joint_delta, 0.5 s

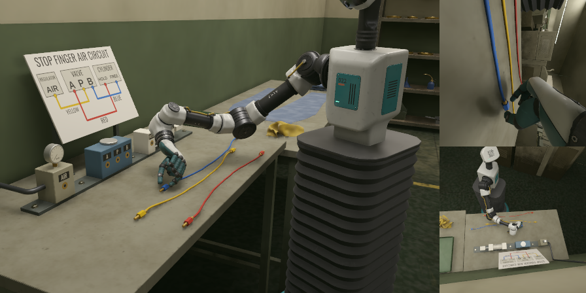R joints 29 38 79 90 -89 -132, 549 -329 25, 69 31 -65, -43 90 -3, 14, tips 15 26 124, 15 67 126, 6 44 75, -10 40 66, -22 39 60. Torso joints 332. Base. Camera 1226 709 557, -62 -72 -31, -76 65 3

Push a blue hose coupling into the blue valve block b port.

R501488472490502475486t500506500i501490500m500500500r500500500l500500500 B500500500
